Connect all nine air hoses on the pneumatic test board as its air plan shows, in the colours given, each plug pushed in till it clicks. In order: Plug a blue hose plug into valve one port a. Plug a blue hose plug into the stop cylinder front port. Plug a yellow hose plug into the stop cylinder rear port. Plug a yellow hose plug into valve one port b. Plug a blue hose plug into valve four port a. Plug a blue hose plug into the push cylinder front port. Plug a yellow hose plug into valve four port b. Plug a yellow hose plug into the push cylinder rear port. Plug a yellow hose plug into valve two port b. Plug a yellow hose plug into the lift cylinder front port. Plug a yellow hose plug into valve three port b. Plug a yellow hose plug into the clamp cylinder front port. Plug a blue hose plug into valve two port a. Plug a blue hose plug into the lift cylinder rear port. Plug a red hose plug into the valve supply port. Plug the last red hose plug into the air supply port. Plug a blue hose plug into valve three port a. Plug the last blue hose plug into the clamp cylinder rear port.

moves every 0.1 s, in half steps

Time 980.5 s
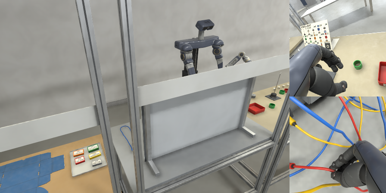C528 R629746624542590504426537444000t515541625i525549625m506546624r490543556l478542551e623712713 L789702738505594467415521548027t515474624i523432625m506432626r490459566l478461560e721721781

hold
hold
R488476515496498501500
R478450529495494504500
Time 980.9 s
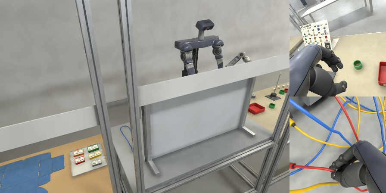C528 R628742626542591503426536442000t515541625i525549625m506546624r490543556l478542551e622713714 L789702738505594468415521548027t515474624i523432625m506432626r490459566l478461560e721721781

R474436539494492506500
R471432544491490505500
R471432544491490505500
R476432545492488507500
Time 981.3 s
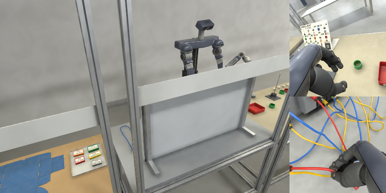C528 R622727635537593500429528435000t515541625i525549625m506546624r490543556l478542551e620715718 L789702738505594467415521548027t515474624i523432625m506432626r490459566l478461560e721721781

R489442546493480509500
R506454547493472509500
R525472542493468509500
R538488535495468510500
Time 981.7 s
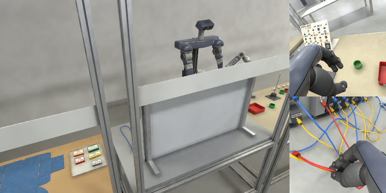C528 R624719644530595501443519420000t515541625i525549625m506546624r490543556l478542551e619717722 L789702738505594467415521548027t515474624i523432625m506432626r490459566l478461560e721721781

R544498533495466510500
R544498533494466508500
R544500533492466507500
R543502531492466507500
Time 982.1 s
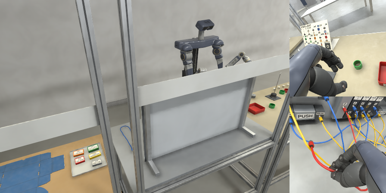C528 R633719650523597503461512409000t515541625i525549625m506546624r490543556l478542551e617720728 L789702738505594467415521548027t515474624i523432625m506432626r490459566l478461560e721721781

R546514528494466506500
R548528521494466506500
R547548513493468505500
R548564504493472505500
